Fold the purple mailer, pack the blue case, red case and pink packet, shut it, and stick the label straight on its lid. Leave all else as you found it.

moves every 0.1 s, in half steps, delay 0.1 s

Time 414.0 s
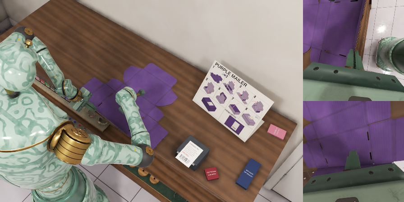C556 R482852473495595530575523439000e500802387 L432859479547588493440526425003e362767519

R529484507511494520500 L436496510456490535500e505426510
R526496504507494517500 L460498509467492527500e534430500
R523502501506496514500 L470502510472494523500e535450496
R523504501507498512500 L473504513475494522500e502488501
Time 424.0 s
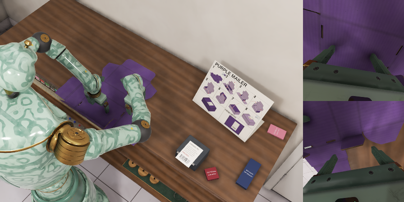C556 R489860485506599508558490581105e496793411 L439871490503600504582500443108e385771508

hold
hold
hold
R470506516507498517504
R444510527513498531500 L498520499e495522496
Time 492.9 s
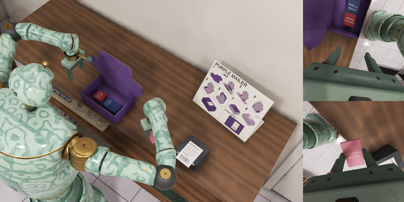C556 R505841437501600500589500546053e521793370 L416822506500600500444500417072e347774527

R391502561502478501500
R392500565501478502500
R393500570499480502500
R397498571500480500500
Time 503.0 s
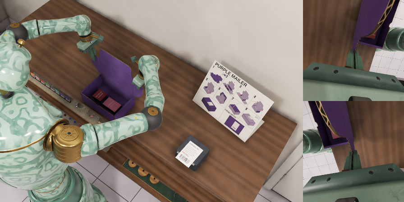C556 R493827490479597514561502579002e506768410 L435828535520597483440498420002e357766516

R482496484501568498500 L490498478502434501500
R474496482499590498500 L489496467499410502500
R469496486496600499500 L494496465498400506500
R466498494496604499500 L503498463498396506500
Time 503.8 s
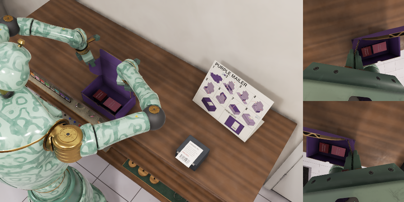C556 R481827487507597522594501465002e507760412 L435828523520597513558499419002e355755518

R472502504514566490500e481484536 L511504470511432493500
R472510489524540482500 L497512468520460483500
R473518477535516473500 L483518466530484476500
R472526468543504467500 L476528463541496469500
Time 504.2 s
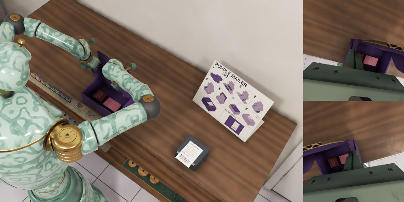C556 R476829486525593528572501431002e505759416 L436829518521592532586498449002e358754517

R473534467547500462500 L474536463546500466500
R474542469550498459500 L478544464551502463500e489596488
R475548472553498458500e467624484 L481550467552502461500e477638472
R476550476553496458500e458650460 L482554471552502461500e462658455
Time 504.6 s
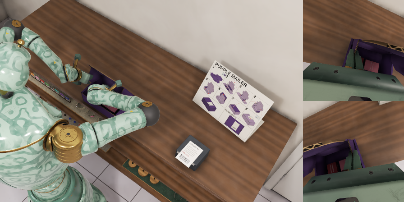C556 R471837479547568556572507431002e501776413 L430837511542568561585493449002e354773515

R479550479548496460500e449640449 L485552474550504467500e459646442
R486542483538496464500e452604458 L487546479543504476500e469610443
R489532488528496471500e459570469 L493536488532504483500e481574454
R493520496515496479500e475542480 L496522493521504492500e488542471
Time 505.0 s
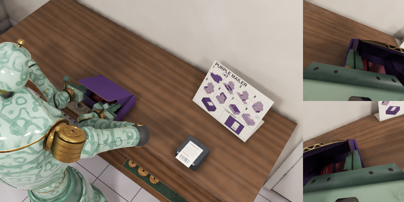C556 R468847475559534573576509435002e492799404 L427847507555533577583491445002e347797504

R496510499506496487528e487520488 L497512495511504499528e492520485
Le498508493
hold
hold
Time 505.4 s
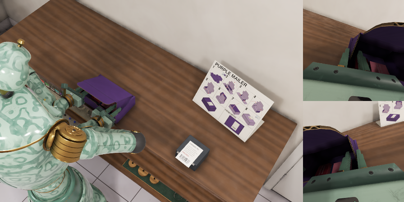C556 R467849475560526576577507437030e491802403 L427849506557526578582493443030e346800502

R497498495 L499498498
R482492478e496520474 L484492476e476518489
R467486457e488536450 L468484455e460528479
R455480440e480544435 L455478440e459528477
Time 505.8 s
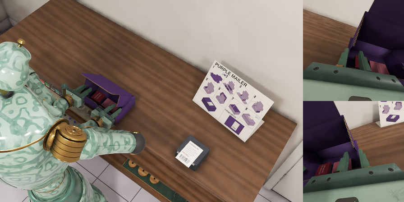C556 R465848472560526576577506437030e490805398 L425849503557527578581493442030e342803500

R455478440e476542436 L457478441e467524477
R472486462e482528457 L472486462e479516485
R490494486e490512484
hold
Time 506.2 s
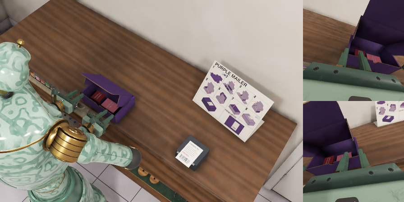C556 R457844462560526576577506437030e486811389 L418845493557527578581493442030e337806498

hold
hold
hold
hold
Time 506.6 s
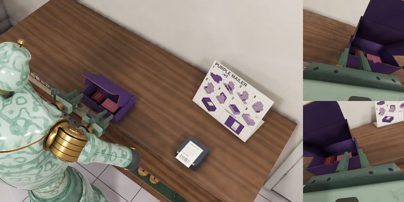C556 R458844463560526576577506437030e486811389 L418845494557527578581494442030e337806497

L501500498
hold
hold
hold
R529494473491498510540 L480496519491516529500
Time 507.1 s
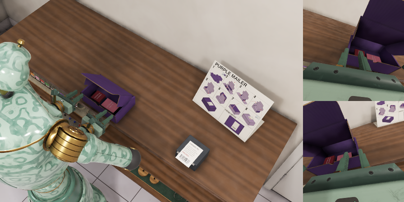C556 R458844463560526576577506437030e486811389 L418845493557527578582494442030e337806497

R559490449482496519540e575440452 L457494537482532557500
R580486445476494524540e592410445 L448490547478538571500
R584488459476494524540e587398447 L452490546478540571510
R584490492478494525538e574394464 L472482550481540563500
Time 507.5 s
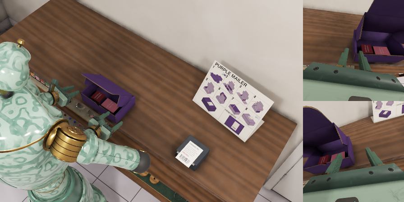C556 R470842453553543574579508439086e503795378 L410844501556557561565515426035e330780514

R584492526478494525500e557398484 L493474556484542554500e487368536
R580494552476494524500e542410500 L504470562487544550500e491388522
R573496562476494524500e530424511 L508466561487544548510e500408513
R567496567478492525500e523432522 L518456550487544542500e520410508
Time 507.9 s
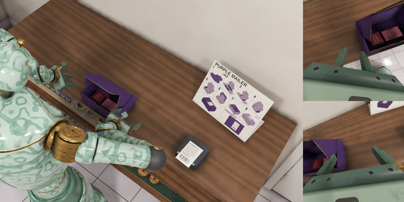C556 R487841460540562567580513441110e512776377 L408839513543582538530527409050e328757519

R565496568478492525500e515438532 L528446538486544538500e541410504
R557496572478494525500 L532440533486544538500e546428501
R544496581478494525500 L535436529486548538500e553442497
R524500587476494524500e499472546 L548418513488564540500e573446493
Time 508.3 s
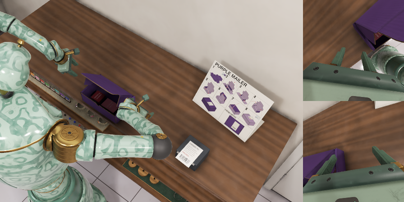C556 R500841475524578558580518443110e515765387 L414828521527594519493521403050e337742520

R503498593476492524500e479466602 L568396489492576539500
R481508588476492524500e467468615 L584412450496566534500
R469502587478494523500 L589442427499544525500
R445510571478494525500 L578484417502522513500
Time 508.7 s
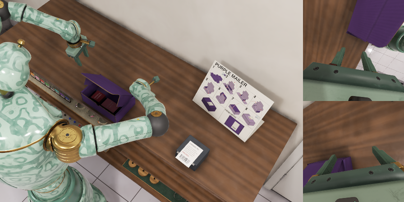C556 R500841494507589545580522444110e508760409 L429810516508600506446509417050e359731515

R429514560478494525500 L557516415503508505520
R418516550478494525500 L521562417502502499500
R415516545478494525500 L487600421501500496532
R413516545478492523500 L473610439
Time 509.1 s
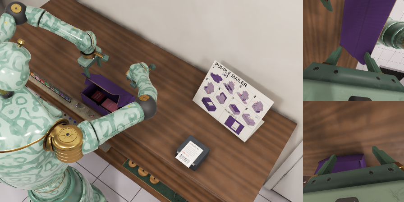C556 R485844507489595530578528443110e496766426 L438817499504600507440508420084e371736511

R419522540479494521500 L475602459501500498512
R445554521487496515500 L482596478500500500500e515552498
R475584499 L488596486498500501504
R489572482 L492592491497500503500
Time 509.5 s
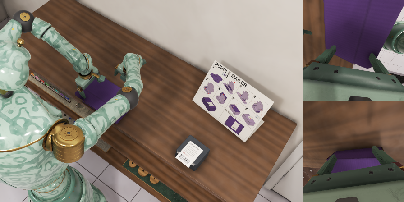C556 R471853514475595518576531443110e478777437 L434839491505600507441508420106e375748511

R490538478 L495584494499500502504
R493512483 L496560499513500491500
L498536501527500481500e494536500
L501520504533502475500e489534503
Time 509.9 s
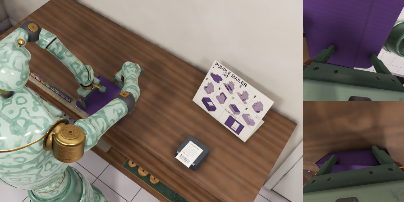C556 R469860511475595519576531443110e480779434 L433854490508599512441514420110e376757510

L505516510532502476500
L511510518527500481500
L516502524519500485500e494522500
L514500523511500491500e489522503
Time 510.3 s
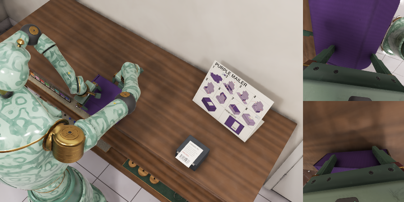C556 R469860510475595519576531443110e481779434 L435855492523592531445539426110e375762510

L508498515e489518503
L493496496502500501500e491508503
L477490474497500503500
L465476456491498508500
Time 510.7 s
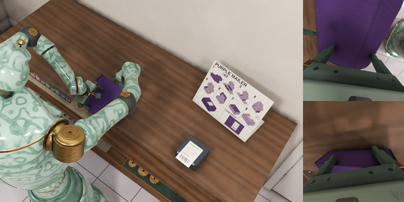C556 R470860511475595519576531443110e481779434 L434855492524592532445540427110e373763510

L464458453486498510500
L476436470488500511500
L491424489491500508500
L499446498
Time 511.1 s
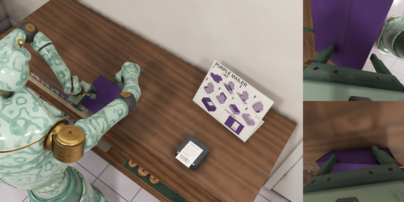C556 R469860510475595519576531443110e481779434 L428845484518595524443530424110e372754512

L500478500498500501500
hold
hold
hold
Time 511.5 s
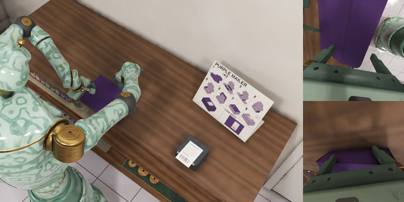C556 R469860510475595518576531443110e481779434 L429840484517596522443528423110e371752513

hold
hold
L499498502
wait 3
L506506506486502512500
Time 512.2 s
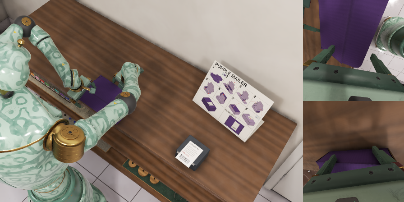C556 R469860510475595519576531443110e481779434 L429840484517596522443528423110e371752513

L516510515473502521500
L523506522
L520502523498500501500
L518502522511500491500
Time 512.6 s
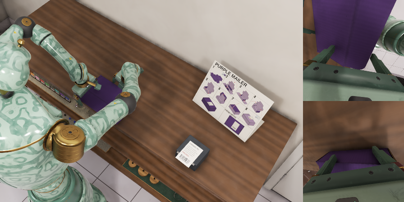C556 R470861511475595519576531443110e481779434 L432842488508599511440513421110e372753512

L521504527519500485500
L522510532517500486500
L524514532511500493500
L523516534
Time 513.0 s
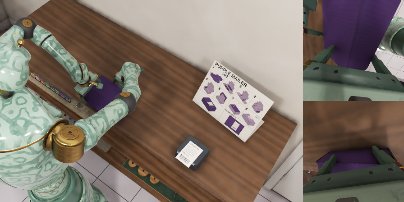C556 R470860511476595519576531442110e481779434 L436843493515597519441524423110e372755512

L524518532502500499500
L522520532495500503500
L522518532489500507500
L522518530486500512500
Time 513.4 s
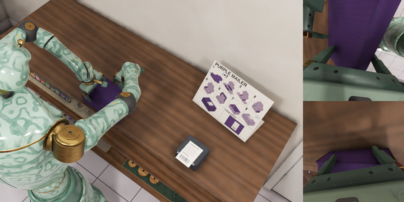C556 R470860511476595519576531442110e481779434 L440847499513598517441521423110e374759511

L521516527483500514500
L514508517487498509500
hold
hold
